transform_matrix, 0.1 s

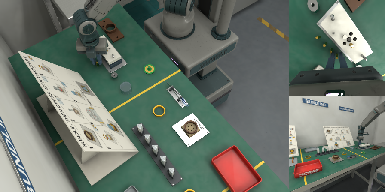R 493 25 28, 0 0 -100, -81 59 0, 14. Camera 697 757 980, -25 -44 -86, -83 56 -5
matrix: -0.591 -0.807 0.000 0.493 -0.807 0.591 -0.004 0.025 0.003 -0.003 -1.000 0.028; gripper: 0.014

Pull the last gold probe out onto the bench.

matrix: -0.591 -0.807 0.001 0.493 -0.807 0.591 -0.005 0.025 0.003 -0.003 -1.000 0.032; gripper: 0.021
